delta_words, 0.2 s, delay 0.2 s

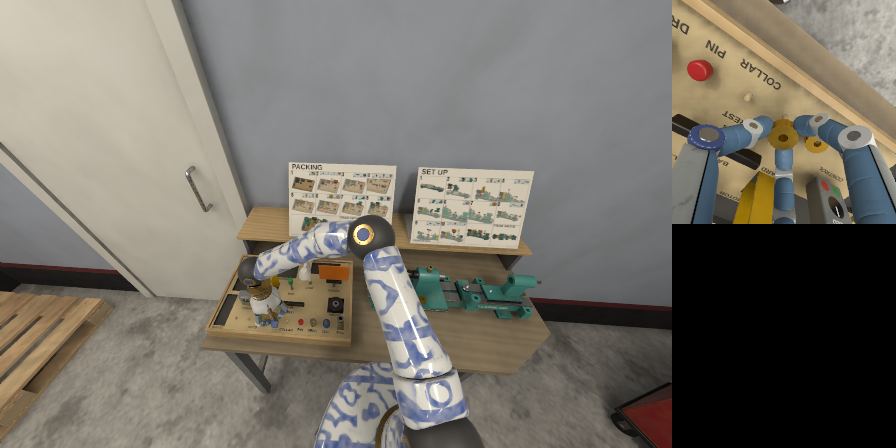R -212 730 352, 1 100 1, -100 1 -1, 22, tips 0 -20 146, 17 9 146, -16 9 146. Base. Head 4 42. Camera 811, 0 67 74, 100 0 0

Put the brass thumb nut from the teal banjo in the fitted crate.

R left 1 down 4 tipaway 0 close 15t500510496i489492494m510494495 B500500500
